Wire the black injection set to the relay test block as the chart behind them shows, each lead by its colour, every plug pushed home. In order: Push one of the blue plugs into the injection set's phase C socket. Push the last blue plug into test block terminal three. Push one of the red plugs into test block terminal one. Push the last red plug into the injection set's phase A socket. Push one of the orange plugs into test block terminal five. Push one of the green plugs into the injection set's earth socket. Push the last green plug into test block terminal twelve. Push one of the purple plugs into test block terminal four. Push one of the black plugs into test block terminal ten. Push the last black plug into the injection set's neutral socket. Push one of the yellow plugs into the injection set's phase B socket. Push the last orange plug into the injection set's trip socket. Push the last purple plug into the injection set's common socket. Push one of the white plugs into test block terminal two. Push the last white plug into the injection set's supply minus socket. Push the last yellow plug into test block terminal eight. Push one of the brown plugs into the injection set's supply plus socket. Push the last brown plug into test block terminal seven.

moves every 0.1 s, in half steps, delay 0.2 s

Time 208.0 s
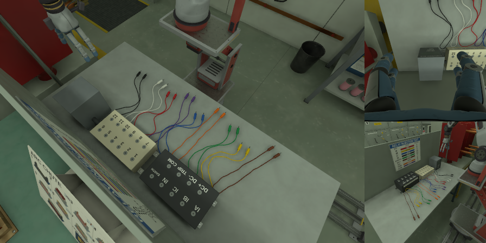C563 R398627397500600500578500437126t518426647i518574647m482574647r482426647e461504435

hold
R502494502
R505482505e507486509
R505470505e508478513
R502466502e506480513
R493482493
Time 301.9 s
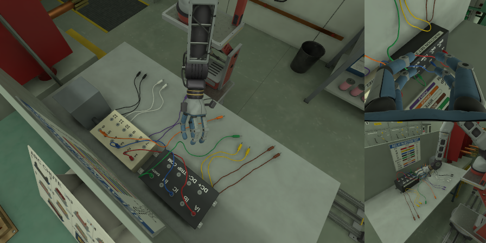C563 R510660318499568427549436440040t519472647i518528646m482528647r482472647e511525383

R521500507513472524500
R521502507513470522500
R521502507513470522500
R521504509513470522500
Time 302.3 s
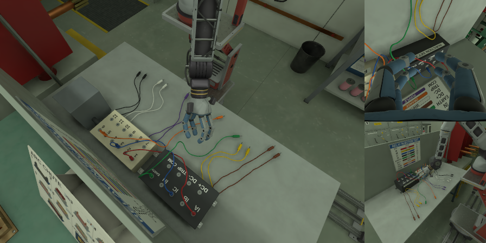C563 R514661320501575434573454449040t519472647i518528646m482528647r482472647e514522386

R523504509511470522500
R521504507511468520500
R521504507511468520500
R521504507511468520500
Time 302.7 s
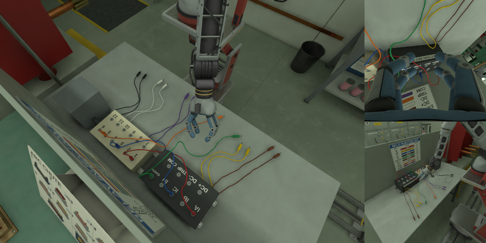C563 R519662323502580440588470464040t519472647i518528646m482528647r482472647e517521387

R523504507511468520500
R521506509512468518500
R523506509512466518500
R521508507512466518500
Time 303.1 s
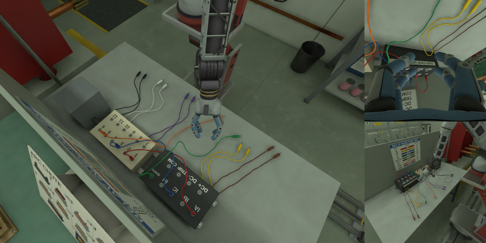C563 R523663324504585448598486484040t519472647i518528646m482528647r482472647e519520388

R523508507510466518500
R523508509510466516500
R525508510510466516500
R523510507510466516500
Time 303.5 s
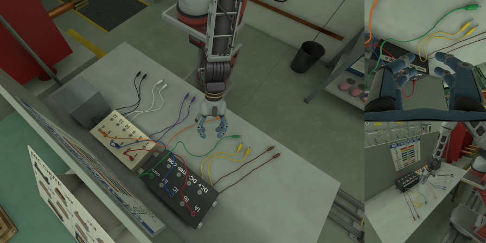C563 R527664326505589454600497505040t519472647i518528646m482528647r482472647e521520388

R521510507510468514500
R514506504507478507500
hold
hold
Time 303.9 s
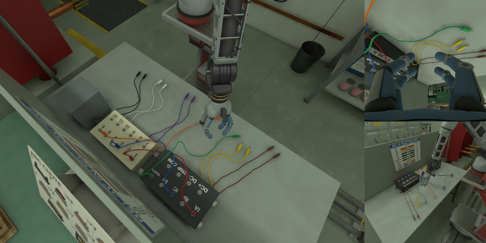C563 R532667328505593463595507531040t519472647i518528646m482528647r482472647e524521388

hold
R510504503503486507500
R519508507508472511500
R525512508510464514500
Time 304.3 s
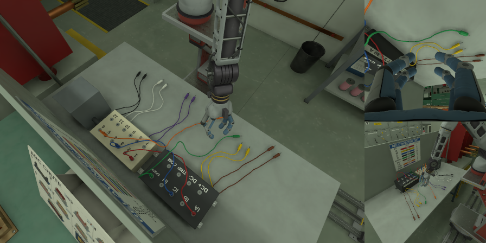C563 R533667328506593463594507533040t519472647i518528646m482528647r482472647e524521387

R525512508510464514500
R525514508510464512500
R525514510510464512500
R525516508509462509500
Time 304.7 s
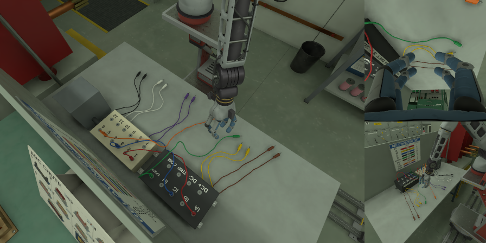C563 R537669330505595470583512554040t519472647i518528646m482528647r482472647e527522387

R527516508509462509500
R525518508511464510500
R525518508511464508500
R525518508509462507500
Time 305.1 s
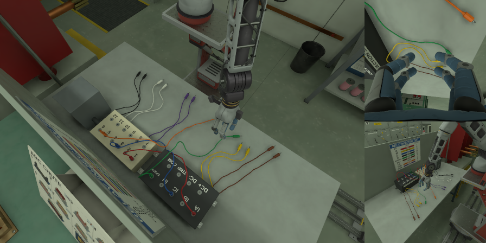C563 R543672332504598479562514577040t519472647i518528646m482528647r482472647e532526385

R525520508509462507500
R525522508511462508500
R525524508511464506500
R525526508509464505500
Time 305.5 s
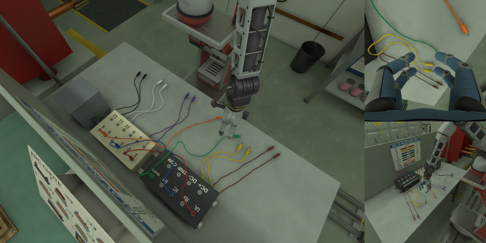C563 R547676334503599486541511591040t519472647i518528646m482528647r482472647e535529384

R525528508509462505500
R525532508509462505500
R525536508510464503500
R523546507508474503500
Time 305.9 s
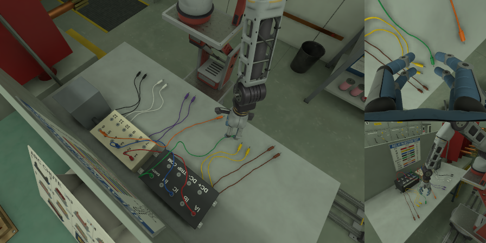C563 R553681336502600495515505599040t519472647i518528646m482528647r482472647e539535381

R521552505504486501500
R513546506
R506532503
R502516500
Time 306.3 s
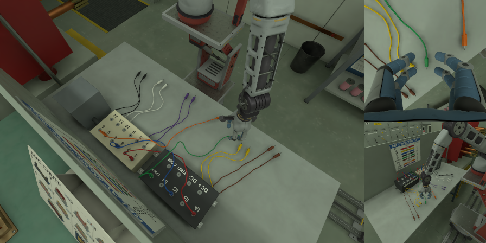C563 R558692338500600500495500600040t519472647i518528646m482528647r482472647e545545377

R500506500
hold
hold
R500500500
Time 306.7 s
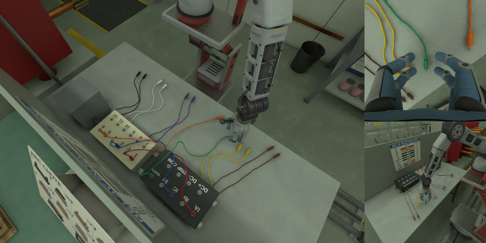C563 R558695338500600500495500600040t519472647i518528646m482528647r482472647e545547377

hold
R500502500t500502500i500499500m500498500r500502500
R500508500t500506500i500495500m500495500r500505500
R498518500500502500500m500495500r500505500
R498524500t500506500i500495500m500495500r500505500
R498526500t500504500i500496500m500495500r500505500
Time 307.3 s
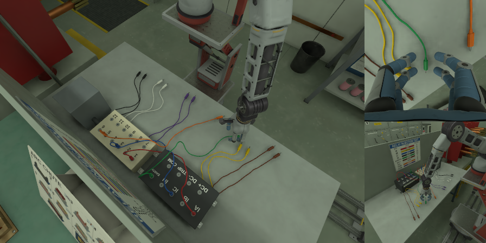C563 R558697338500600500496500600032t519477647i518524646m482524647r482476647e545548376

R500524500t500504499i500496499m500495499r500505499
R500524500t500512496i500484495m500483494r500517494
R500524500t499500500i500498500m500499500r500501500
R500522500t500497501
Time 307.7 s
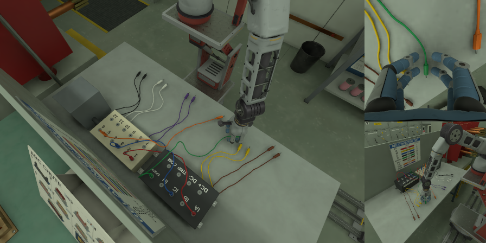C563 R558701338500600500496500600023t519482646i518520646m482519646r482481646e545551375

R500520500m500508503
R500522502t500495502i500504502
R500522502i500505502m500506502r500495502
Rt500493503i500505503m500506503r500494503
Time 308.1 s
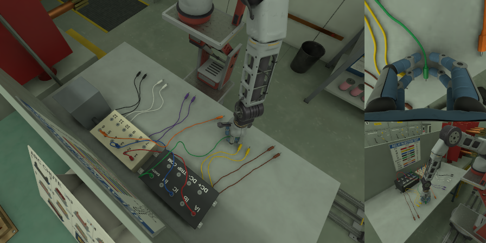C563 R558704338500600500496500600015t518485645i518516645m482516645r482485645e546554374

Ri500506503m500507503r500493503
Rt500492503m500508503r500492503
Rt500496502i500504502m500504502r500496502
Rt500501502i500499502m500499502r500501502
hold
Rt500502501m500498501r500502501
Rt500504501i500497501m500497501r500504501
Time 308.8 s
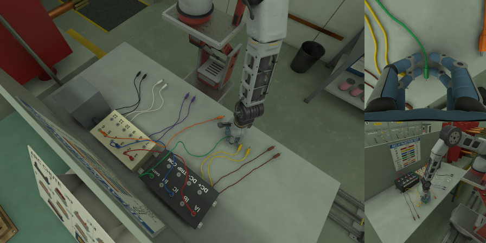C563 R558704337500600500496500600015t518486646i518516645m482516646r482486646e546554374

Rm500496500
Rt500504500i500496500r500504500
Rt500505500i500496500m500501500r500499500
Rt500505500i500496500r500499500
